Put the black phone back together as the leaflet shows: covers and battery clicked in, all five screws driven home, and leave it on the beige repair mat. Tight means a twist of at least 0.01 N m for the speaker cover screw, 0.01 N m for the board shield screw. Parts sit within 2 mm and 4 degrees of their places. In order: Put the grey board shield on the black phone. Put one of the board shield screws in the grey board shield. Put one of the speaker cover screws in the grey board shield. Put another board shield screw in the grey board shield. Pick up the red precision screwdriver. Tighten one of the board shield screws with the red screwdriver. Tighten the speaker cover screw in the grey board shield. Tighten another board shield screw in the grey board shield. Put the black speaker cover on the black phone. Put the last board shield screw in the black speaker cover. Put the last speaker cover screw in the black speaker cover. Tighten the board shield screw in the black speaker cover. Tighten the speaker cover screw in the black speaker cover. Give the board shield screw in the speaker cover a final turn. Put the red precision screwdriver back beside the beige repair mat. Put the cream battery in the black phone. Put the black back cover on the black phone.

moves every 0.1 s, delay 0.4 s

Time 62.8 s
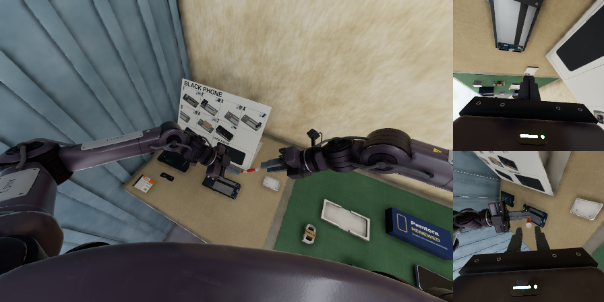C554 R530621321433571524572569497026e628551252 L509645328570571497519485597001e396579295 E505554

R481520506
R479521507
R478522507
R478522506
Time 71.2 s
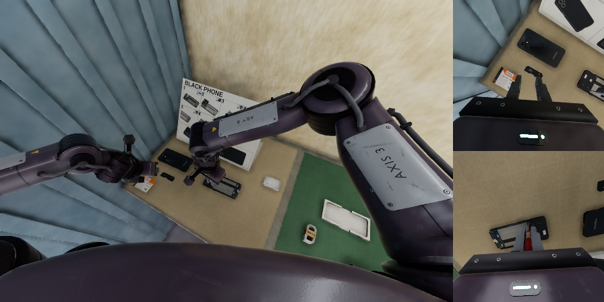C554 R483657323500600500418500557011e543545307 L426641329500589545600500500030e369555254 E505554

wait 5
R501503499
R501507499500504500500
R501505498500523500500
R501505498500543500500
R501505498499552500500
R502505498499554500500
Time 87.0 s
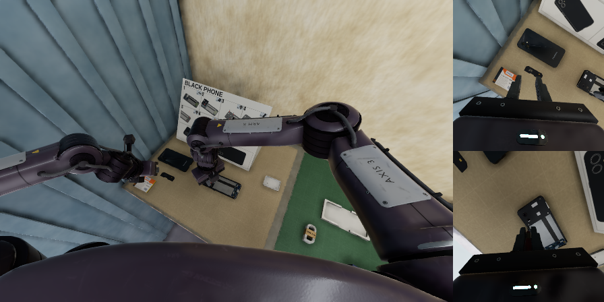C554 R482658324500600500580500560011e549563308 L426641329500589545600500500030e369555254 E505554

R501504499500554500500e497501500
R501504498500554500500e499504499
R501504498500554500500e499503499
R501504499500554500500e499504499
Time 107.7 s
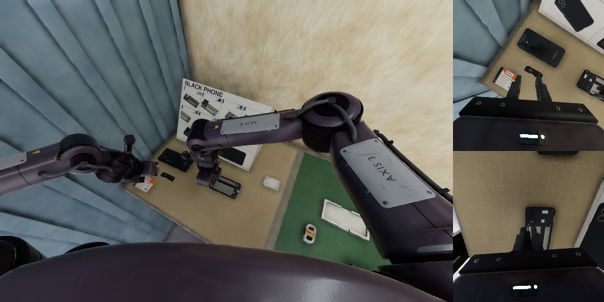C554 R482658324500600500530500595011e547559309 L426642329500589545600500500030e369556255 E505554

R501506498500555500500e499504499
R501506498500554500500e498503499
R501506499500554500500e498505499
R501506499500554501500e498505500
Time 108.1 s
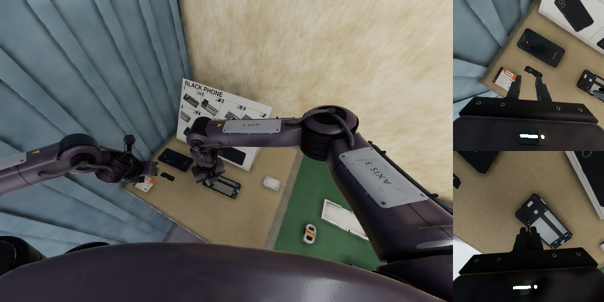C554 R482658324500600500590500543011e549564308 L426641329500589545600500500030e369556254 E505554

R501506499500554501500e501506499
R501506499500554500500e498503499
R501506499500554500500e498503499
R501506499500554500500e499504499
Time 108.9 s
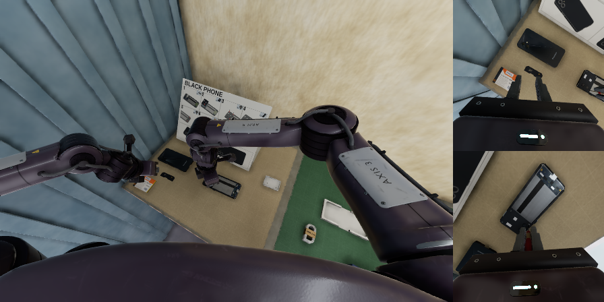C554 R482658324500600501525500403011e549564308 L426641329500589545600500500030e369556255 E505554

R502506498500555500500e499503499
R502506498499551500500e501508498
R502506499499531500500e501509498
R502506499500511500500e500506499
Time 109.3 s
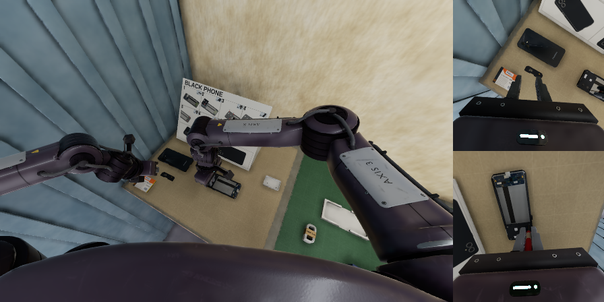C554 R482658324500600500446500416011e549564308 L426641329500589545600500500030e369556255 E505554

Re499504499
hold
hold
R502501499
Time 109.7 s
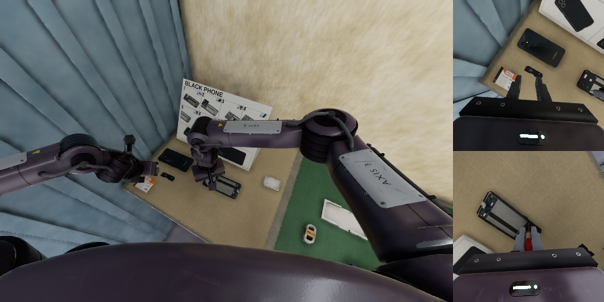C554 R482658324500600500405500468011e550566308 L426642329500589545600500500030e369556255 E505554

R502497499500496500500
R502497499500477500500
R501497498500457500500
R500498498500448500500e494483501
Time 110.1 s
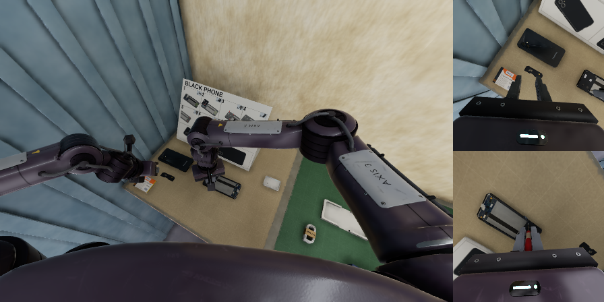C554 R482658324500600500405500470011e550566308 L426642329500589545600500500030e369556255 E505554

R500499498500447500500
R501499499500447500500
R501499499500446500500e492484500
R501500499501446500500
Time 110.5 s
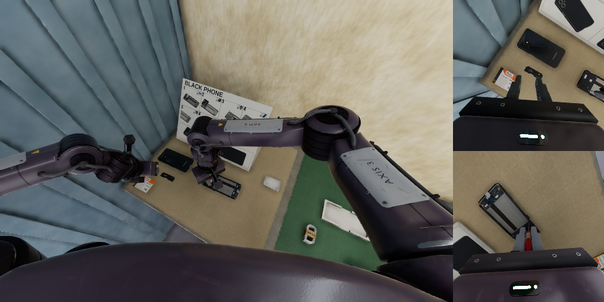C554 R482658323500600500420500439011e550564307 L427641329500589545600500500030e369555254 E505554

R501500499501447500500e490481499
R501499499500447500500
R501498498500447500500
R501499498500447500500e495491499
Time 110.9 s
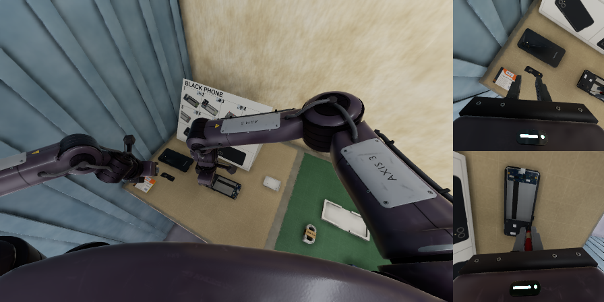C554 R482658323500600500491500400011e547556308 L427642329500589545600500500030e369556254 E505554

R501500499500446500500e496497499
R501500499500446500500e499501500
R501499498500450500500e499503500
R501499499500470500500
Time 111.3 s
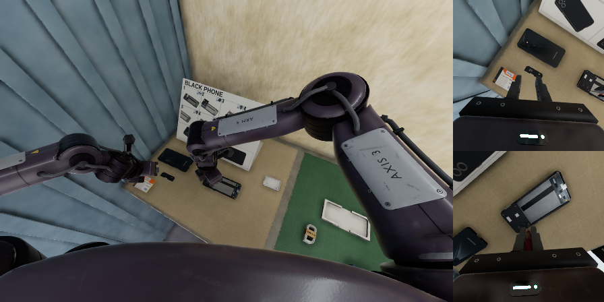C554 R482657323500600500567500426011e543548307 L427641329500589545600500500030e369555254 E505554

R501501499500490501500
hold
hold
hold
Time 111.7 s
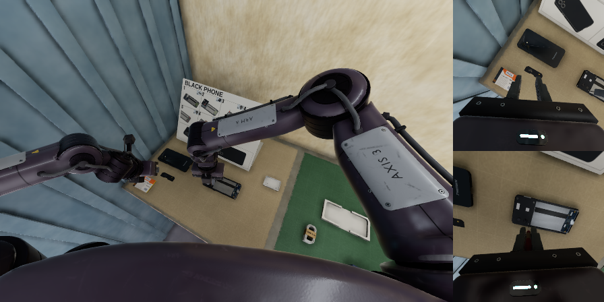C554 R482657323500600500600500497011e543547307 L427641329500589545600500500030e369555254 E505554

hold
hold
hold
hold
R501501500
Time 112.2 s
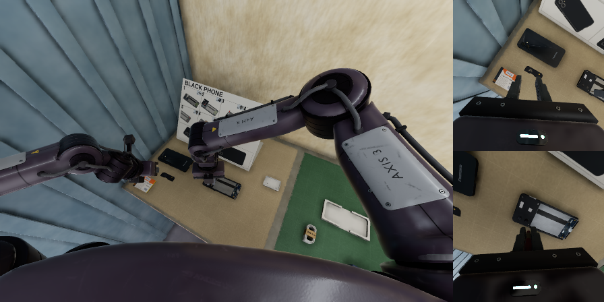C554 R482658323500600500600500506011e543547307 L427641329500589545600500500030e369555254 E505554

R501504500
R501506499500504500500
R501506499500523500500
R501507499500543500500
R502507499500552500500
R502507499500554500500
R503507499499555500500e504519500
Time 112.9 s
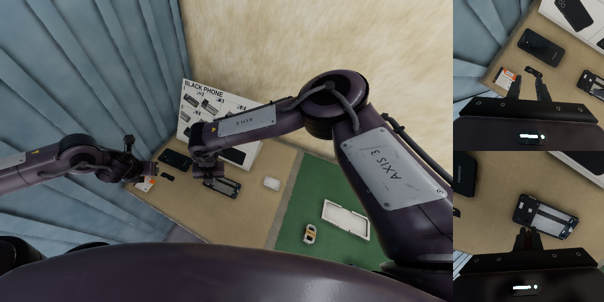C554 R482658324500600500600500503011e543548308 L426641329500589545600500500030e369556254 E505554

R503507498499555500500e505519499
R503507498500555500500e504523499
R503507498500555500500e505521498
R503506498499555500500e502518498
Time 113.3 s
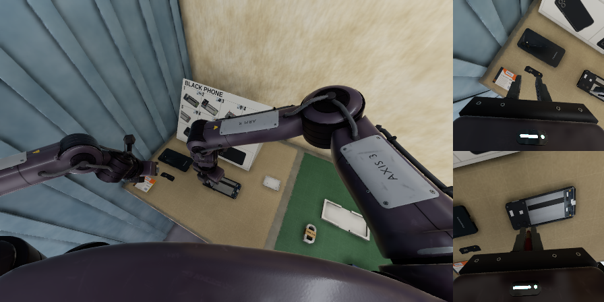C554 R482658324500600501583501445011e546556309 L426641329500589545600500500030e369556255 E505554

R503506498499554500500e498511499
R502507497499554500500e498507499
R502507497500555500500e499505499
R502506498500555500500e498509499
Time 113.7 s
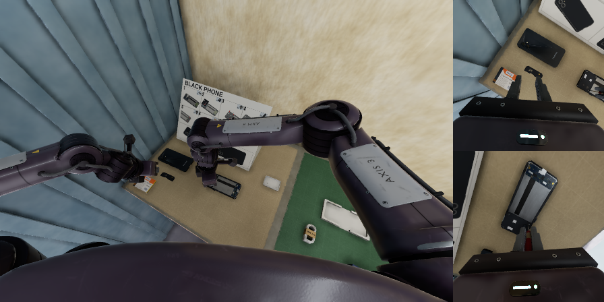C554 R482658324500600501505501400011e549562308 L426641329500589545600500500030e369556255 E505554

R502507498499550500500e500513498
R502507498499532500500e499511498
Re499508498
hold
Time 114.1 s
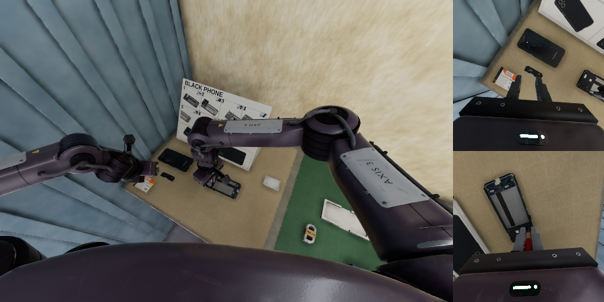C554 R482658324500600501430500429011e550565308 L426641329500589545600500500030e369556255 E505554

hold
R502498498e499494501
R502491499500499500500e497485503
R502491501500489500500e498485502
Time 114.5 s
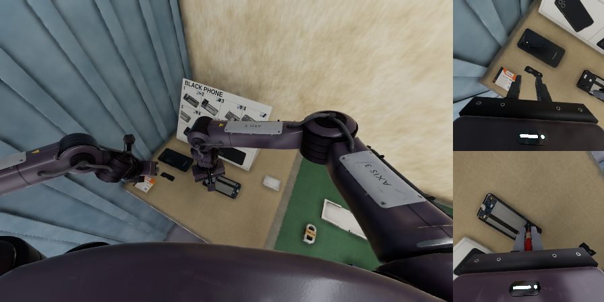C554 R482658324500600500405500470011e550567308 L426641329500589545600500500030e369556255 E505554

R502495501500476500500e497489501
R503498501500464500500e496491501
R503499503500455500500
R503499504500452500500
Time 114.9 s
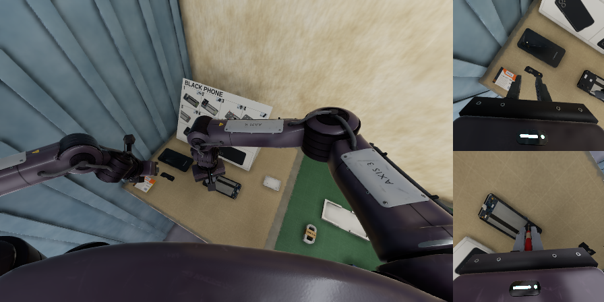C554 R482656323500600500405500469011e550564308 L426641329500589545600500500030e369555254 E505554

R503499505500451500500
R504499504501451500500
R504499504501451500500
R503499504500450500500
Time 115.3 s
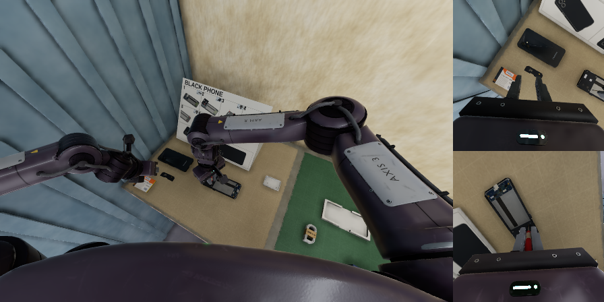C554 R483655325500600500433500426011e550559308 L426641329500589545600500500030e369555254 E505554

R503499504500451500500e492484499
R503499504500451500500e490482498
R503500504500451500500e492484498
R503500504500451500500e492490498
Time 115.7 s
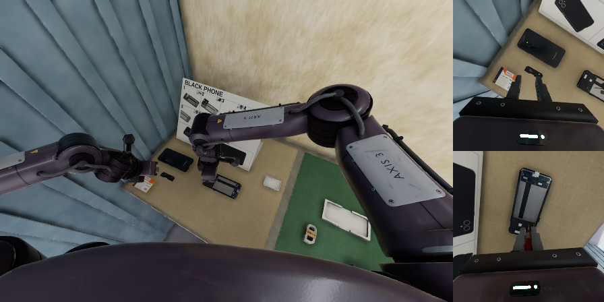C554 R484655327500600500502500400011e548553308 L426641329500589545600500500030e369555254 E505554

R504499504500450500500e497496499
R504499504500450500500e500501500
R504499504500451500500e502504501
R503499504500451500500e499501500
